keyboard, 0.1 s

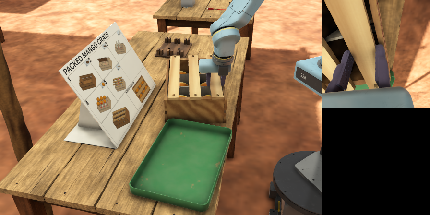R 182 595 1072, 1 99 17, 100 0 -6, 37. Camera 708, -2 54 84, 100 4 0

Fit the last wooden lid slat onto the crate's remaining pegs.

> a1 f1 z17
